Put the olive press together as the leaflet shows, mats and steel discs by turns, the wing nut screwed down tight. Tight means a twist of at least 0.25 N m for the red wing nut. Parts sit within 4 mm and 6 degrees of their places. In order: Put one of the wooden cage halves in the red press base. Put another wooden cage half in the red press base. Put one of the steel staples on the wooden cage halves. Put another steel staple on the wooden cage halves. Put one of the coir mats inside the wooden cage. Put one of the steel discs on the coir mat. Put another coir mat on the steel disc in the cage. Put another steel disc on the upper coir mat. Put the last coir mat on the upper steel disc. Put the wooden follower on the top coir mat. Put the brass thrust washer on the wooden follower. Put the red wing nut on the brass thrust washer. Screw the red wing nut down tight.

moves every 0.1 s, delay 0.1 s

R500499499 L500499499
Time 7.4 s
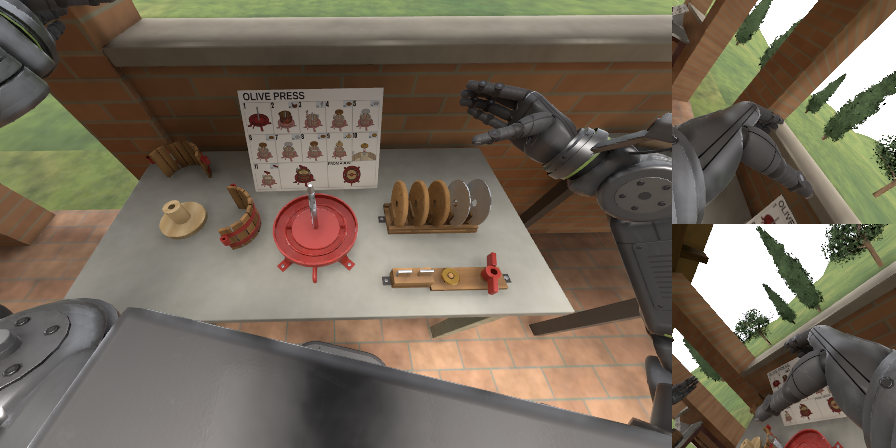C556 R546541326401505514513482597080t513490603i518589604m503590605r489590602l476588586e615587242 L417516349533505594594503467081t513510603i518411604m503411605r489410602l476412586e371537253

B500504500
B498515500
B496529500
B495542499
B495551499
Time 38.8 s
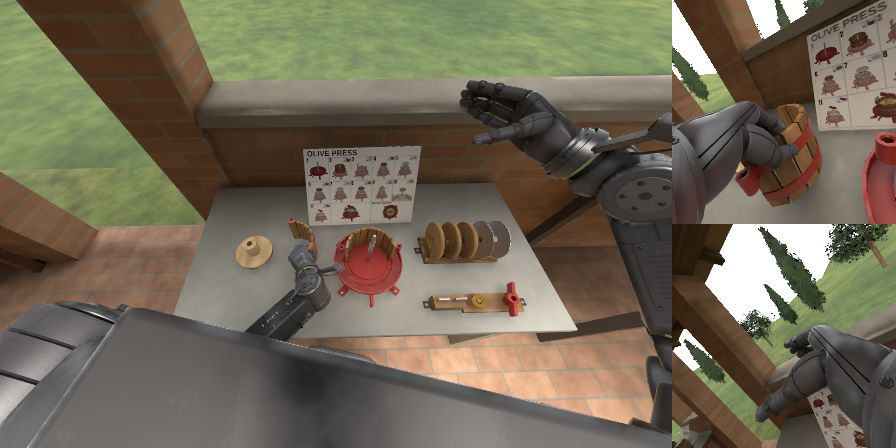C556 R546541326401504514513482597080t513490603i518589604m503590605r489590602l476588586e615587242 L476659331510587549561533428001t518467603i516450606m505457604r489458602l478456591e432623238

L492484479503521502500e452484492
L489477470503531503500e430473493
L487472463504538504500t492469481l501500500e416460497
L487469459504542504500e413448504
L488468458504543504500e416436513
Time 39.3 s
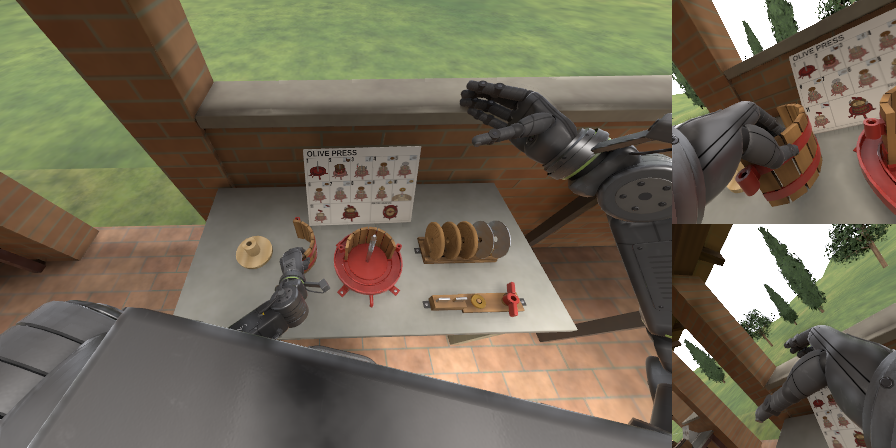C556 R546541326401504514513482597080t513490603i518589604m503590605r489590602l476588586e615587242 L473649318527585545524539411001t517467603i517450606m505457604r489458602l478455591e404611236

L489468458504544504500t491469481
L489468459504544503500
L491469460504544503500l499500500
L498473464503542503500
L506479470502539503500
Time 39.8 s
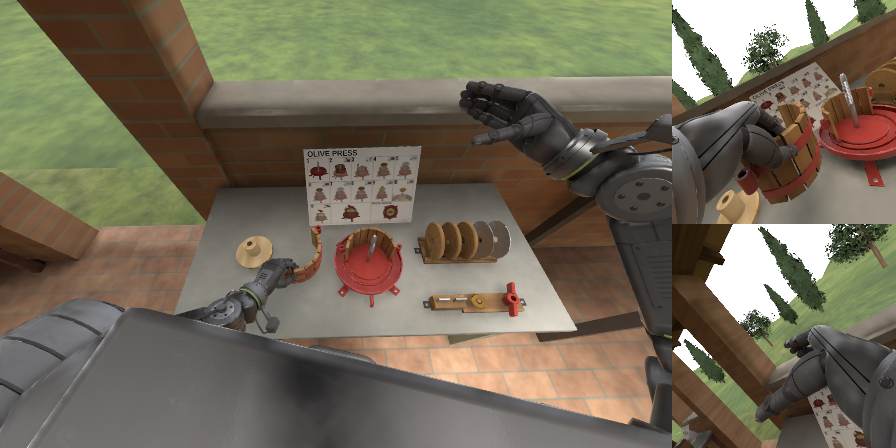C556 R546542326401504514513482597080t513490603i518589604m503590605r489590602l476588586e615587242 L470638303544585528470544415002t516468604i517451606m505456604r489458602l478454591e377580246

L517487481501535502500
L527495490500531500500
L537503501499525499500
L544509509499521498500
L553513516498518497500
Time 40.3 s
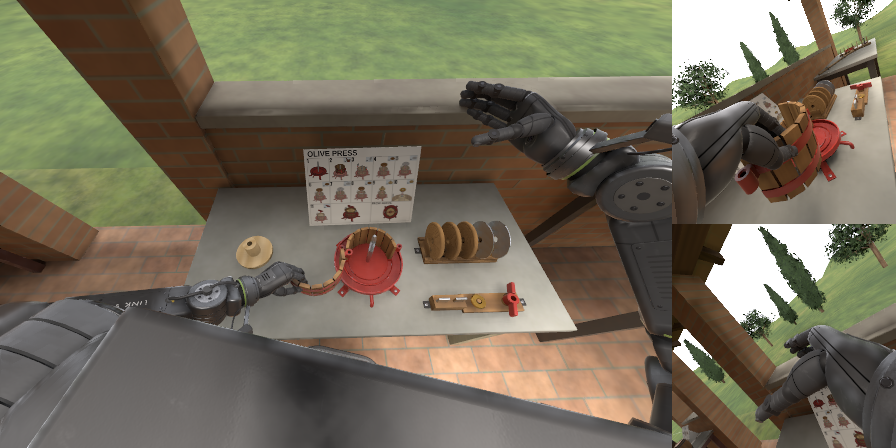C556 R546542326401505514513482597080t513490603i518589604m503590605r489590602l476588586e615587242 L482636297551586504433543439002t516468604i517451606m505456604r489458602l477454591e378578263

L560518520498518497500
L565520523497517497500
L565522524497517498500
L554523524498514499500
L538524524499510499500
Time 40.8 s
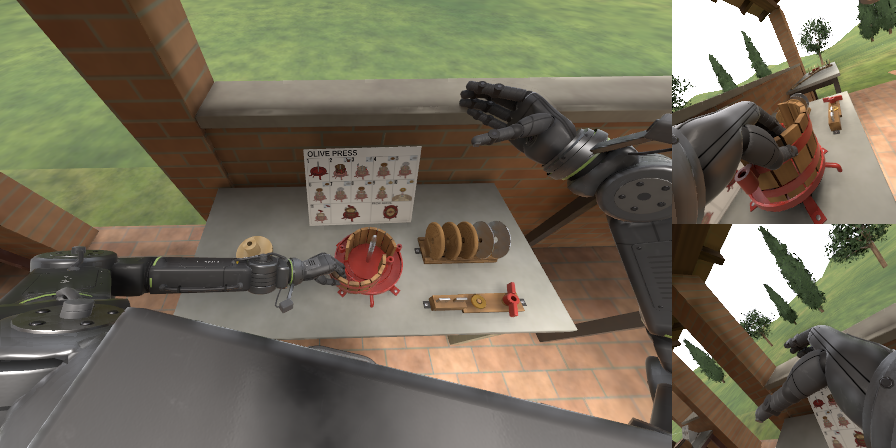C556 R546542326401505514513482597080t513490603i518589604m503590605r489590602l476588586e615587241 L505644304553584489423543454002t516468604i517451606m505456604r489458602l477454591e398590290

L520522521
L508517516
L502510510500501500500i499524488r500502499l501501500
L500504505
Lr500501500
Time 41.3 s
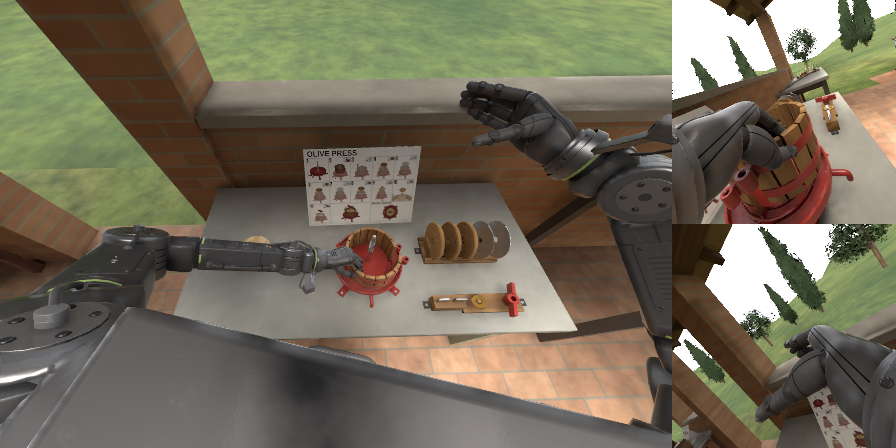C556 R546542325401505514513482597080t513490603i518589604m503590605r489590602l476588586e615587241 L513652311553583484420543459002t516468604i517451606m505456604r489458602l478453591e406592296

Li498522489r501505498
hold
hold
L499499499500499499500i498520490r501502498l499501500
L500501501499497501500
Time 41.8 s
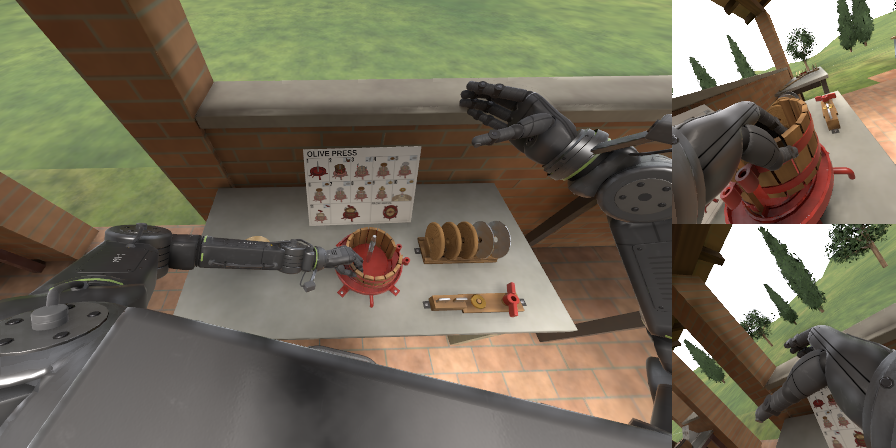C556 R546542325401504514513482597080t513490603i518589604m503590605r489590602l476588586e615587241 L513652312553584484419543459002t516469604i518451606m505457604r489459602l478453592e406592296

L501502503497495504500r501504498
L501503504495493505500i499522489l500502499
L501502505496493505500
L500502505
L500502505499497502500
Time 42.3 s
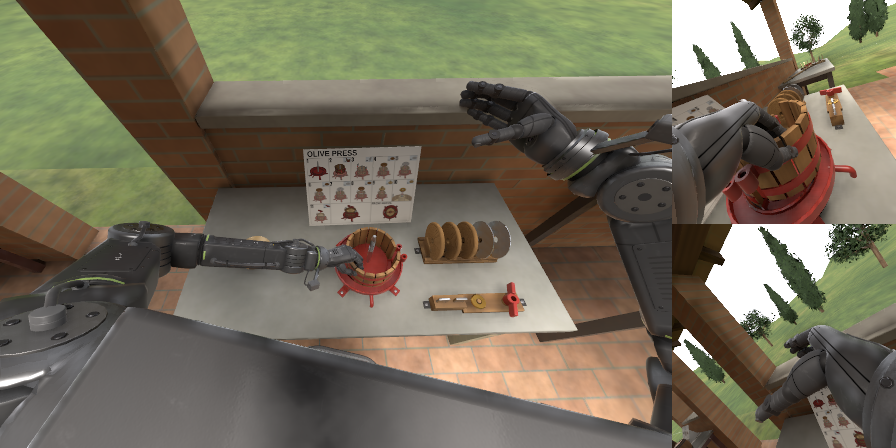C556 R546542325401504514513482597080t513490603i518589604m503590605r489590602l476588586e615587241 L513654314549586484421536451002t516469604i517451605m505457604r490459602l478455591e408591298

L500502505499498501500r501504498l499500500
L500502506499498501500
L500502506499498501500
L500502505
L499503504
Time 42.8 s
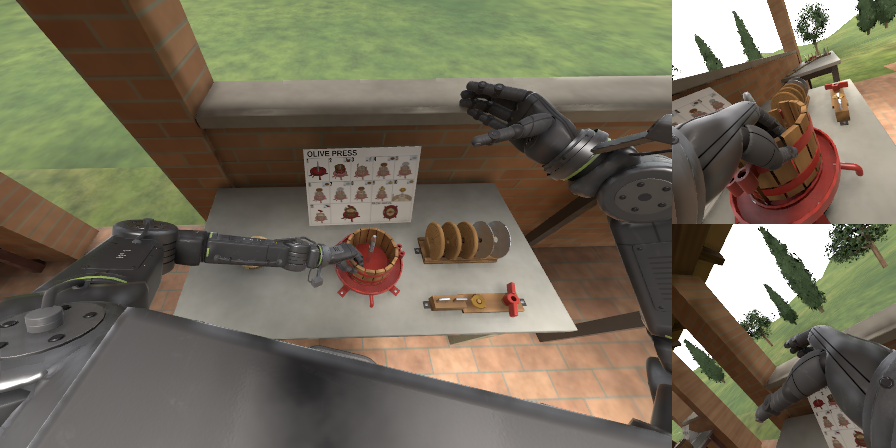C556 R546542325401504514513482597080t513490603i518589604m503590605r489590602l476588586e615587241 L513656316547587484422533447002t515469604i517451605m505457604r490459602l477454591e409591299

L499504504
L499504503
L499505502
L499506500
L499506500r501505497
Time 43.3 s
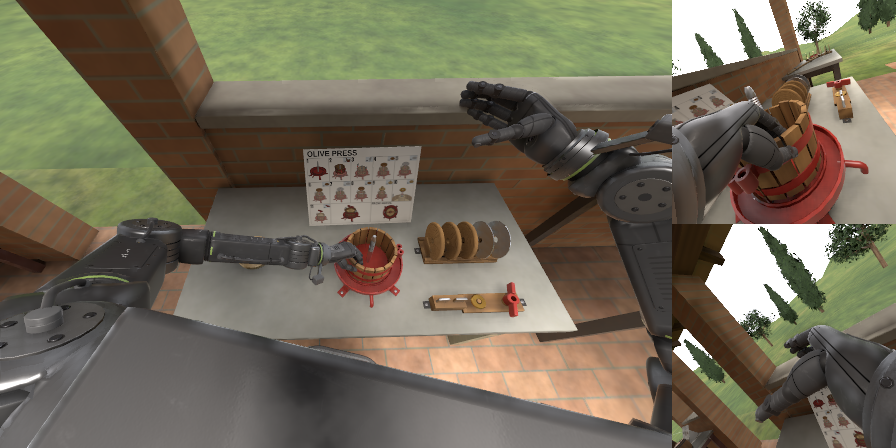C556 R546542325401504514513482597080t513490603i518589604m503590605r489590602l476588586e615587241 L513658318547587484422533447002t515469604i517451605m505457604r490459602l477454591e411592299

L499505499
L499503500
hold
hold
hold
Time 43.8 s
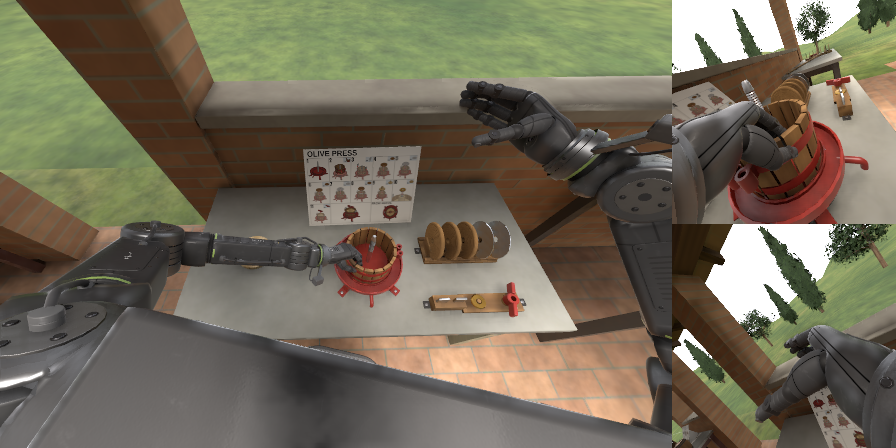C556 R546542326401504514513482597080t513490603i518589604m503590605r489590602l476588586e615587241 L513660318547587484422533448002t515469604i517452605m505457604r490459602l477454591e411593299

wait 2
Ri501500500r500491501l500498501
Rm501500500r500464495l502480506
Ri502500500m502500500r502446473l505455497
Rr502456456l506448473
Rl504467460
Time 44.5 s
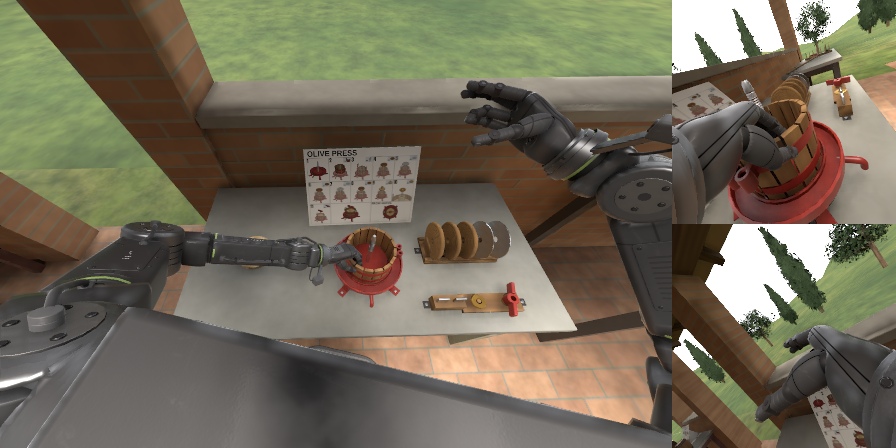C556 R546542326401504514513482597080t513490603i520589604m505590605r491536578l481543583e615587242 L513660318547587484422533448002t515469604i517452605m505457604r490459602l477454591e411593299

Rl501489468
Rl500500488
Ri500499500r500501495l500500496 Lt495469482m499508496l500501500
R501504499500501498500t500506501i500491501m500494500r500501496l501501498 L500501499500500500500t496484494i500510496m500504498r500502499
R504511499501503494500t500511501i500486501m500488500 L501501499t500501500i500499500m501500500r500499500l500499500
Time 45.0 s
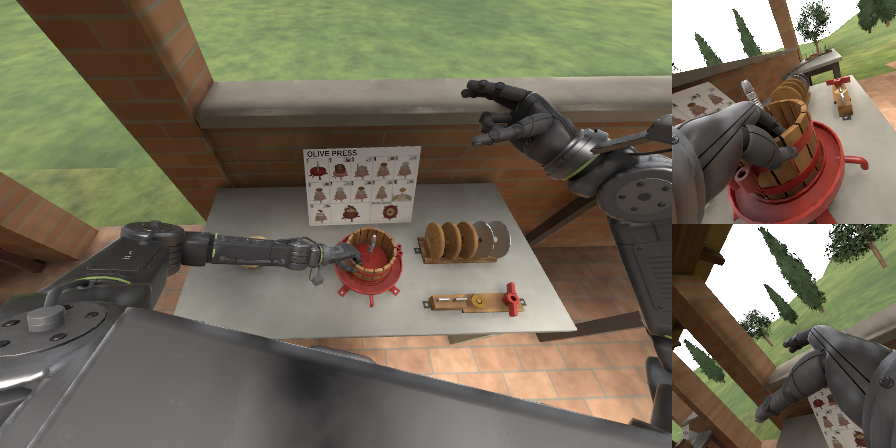C556 R546542326401505514513482597080t513491604i520586605m505588605r491534556l482532551e615587241 L513660318547587484422533448002t516469604i517451605m503457604r490459602l478454591e411593299

R510524498501506486500t500511501i500486501m500488500 Lm501499500
R517539497502510478500t500512500i500488500m500488500 Lt499501500i500498500m500498500r500498500l499498500
R522552495501512472500t500512500i500489500m500488500 Lt498501500i500498500m500498500r500498500l499498500
R524560493501512469500t500512500i500490500m500488500 Lt499502500i500497500m501496500r500496500l500498500
R523563491499510469500t500513500i500488500m500488500 L500496499t497509500i500492500m500489501r500486500l500492500
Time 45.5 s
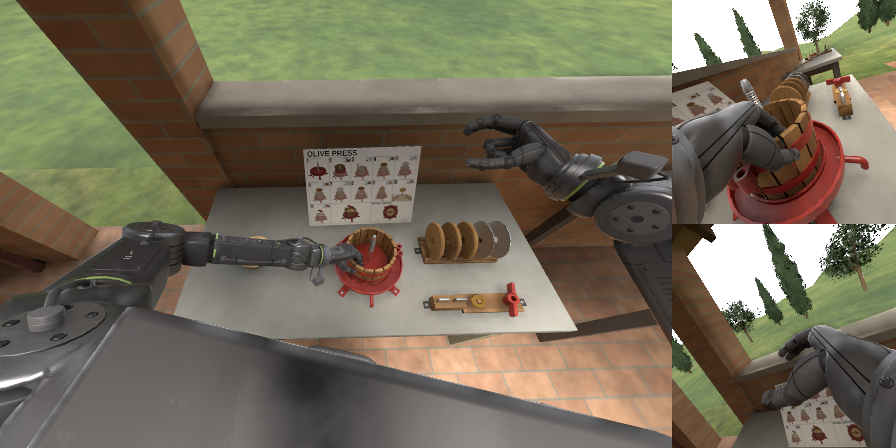C556 R554560325410534528520475595045t513509605i520566606m505569605r491534556l482533550e619582229 L513660318547587484421533448009t516473604i517448606m505454604r490456602l477451591e411593299

R521565490497508470500t500511500i500494500m500488500 L500491499t496510500m500491501l500492501
R519566488496506472500t500509500i500494500m500495500 L498481500t497507500i501495500m499491501r500489500l500491500
R519567487495505473500t500503500m500495500 L496472501499498500500t499502500m499495500l500494500
R518566484494503474500i500499500m500499500 L488468506497492499500m499497500
R518566483493502474500t500506499i500496499m500495499r500500499l500500499 L478470513493484498500t500499500
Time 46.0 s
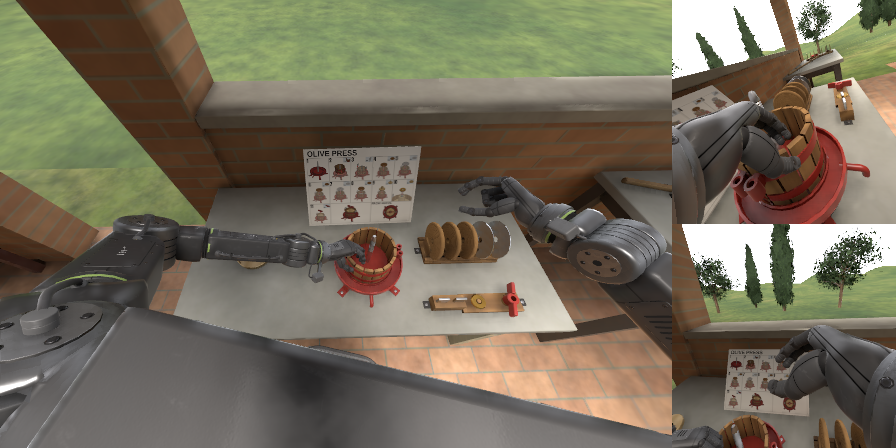C556 R564590321434568533518471594024t513520605i520557606m505558605r491534556l482533550e621577217 L512652319548586484423532445027t513481604i518441606m504442605r490442602l477440591e408588300

R517566481491501475500t500502500i500499500m500499500r501500500l500499500 L465476522489475497500
R517566480491501476500r501500500 L454482528486467497500
R516566479491500477500r500500501 L446486532485462496500
R516567479490499478500i500501500r499500500 L441488533486460496500
R515567478490498478500l500501500 L438488533487459495500
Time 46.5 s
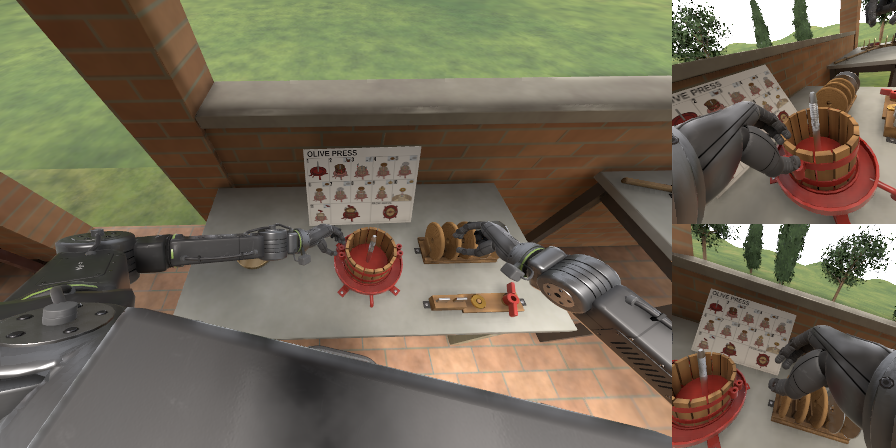C556 R572619313462589523509479597021t513522605i520556606m505556605r492534556l482532550e619580212 L494643331557582493459521411026t513480604i518441606m504442605r490441602l477440591e394587287

R515567478489497479500 L436487533489459495500e475494467
R514567477489497480500 L434486532491459494500e477489472
R514567476489496481500 L433484531493460494500
R513565477489496482500 L432483529495460494500
R512563478490496484500 L432481527497461494500
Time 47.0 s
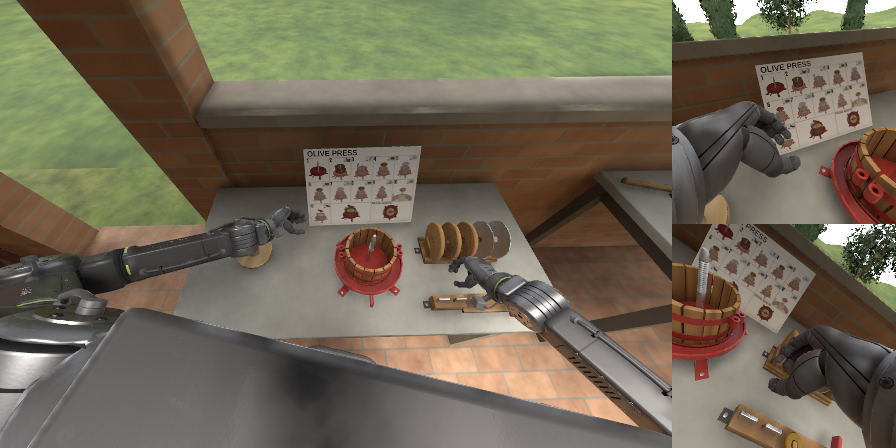C556 R580649303489599507500493600021t513522605i520557606m505556605r491534555l482533550e614588210 L466637345561577517517508402026t513480604i518441606m504442605r490441602l477440591e384582275

R508554484492497488500 L432479525500462494500
R505541489 L433477524502464493500e487479490
R502525495498500496500 L435476523505465493500e488478493
R500512498 L437475521507467494500
L447477517507471495500
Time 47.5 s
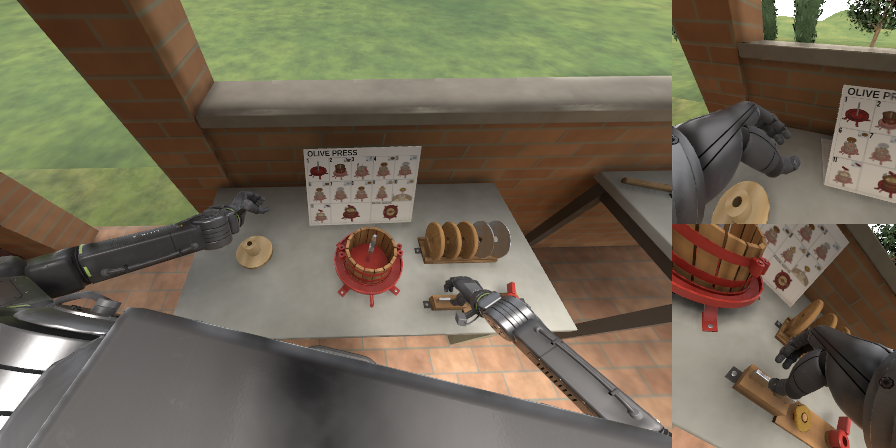C556 R582665299500600500497500600021t513522605i520557606m505556605r491534555l482533550e609595210 L438627357551570549564506424026t513480604i518441606m504442605r490441602l477440591e378573270

L460482513506478496500
L475489508504486498500
L487494504502493499500
hold
L499499499
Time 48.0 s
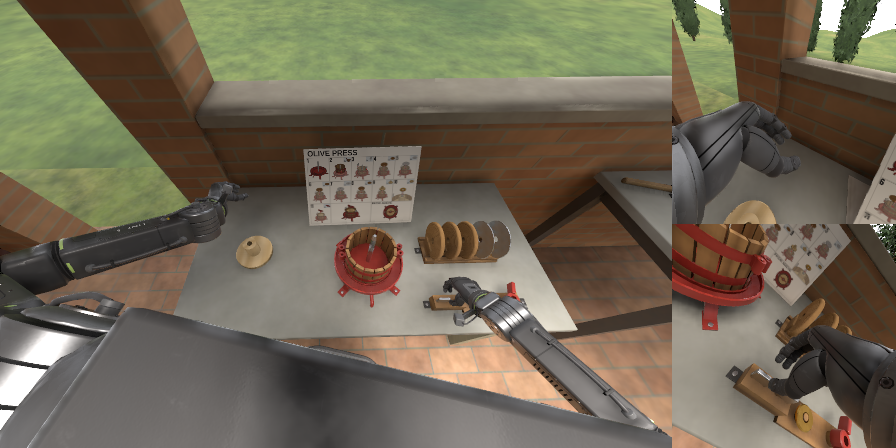C556 R582666299500600500498500600021t513522605i520557606m505556605r491534555l482533550e609595210 L427622361543566562579507438026t513480604i518441606m504442605r490441602l477440591e377570270

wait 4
R501499499
hold
hold
hold
R500504498
